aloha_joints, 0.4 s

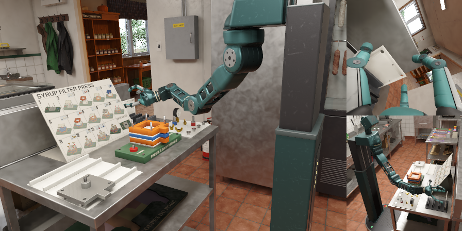R joints 29 46 57 66 -72 -4, 775 -190 144, 100 2 1, 1 -87 50, 115, tips 0 -84 153, 25 15 153, -73 42 152. Torso joints 621. Base. Camera -231 902 435, 53 -80 -27, -84 -54 -4
[0.505, 0.795, 0.994, 1.152, -1.259, -0.072, 0.78, 0.000, -0.084, 0.153, 0.025, 0.015, 0.153, -0.073, 0.042, 0.152, 0.621, 0.000, 0.000, 0.000]

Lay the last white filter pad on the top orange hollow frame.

[0.505, 0.798, 1.018, 1.145, -1.270, -0.047, 0.78, 0.000, -0.085, 0.152, 0.026, 0.015, 0.153, -0.073, 0.042, 0.152, 0.594, 0.000, 0.000, 0.000]
